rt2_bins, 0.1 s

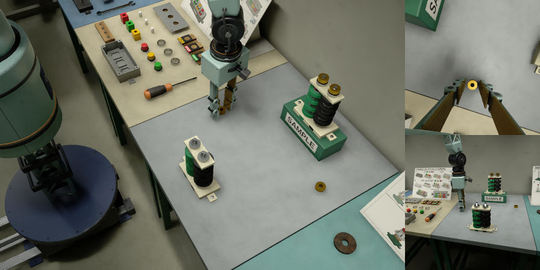R 612 -341 26, 0 0 -100, -98 -19 0, 45. Camera 159 -1014 970, 29 52 -81, 87 -49 0

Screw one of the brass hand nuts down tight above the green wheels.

0 128 128 128 128 128 128 226
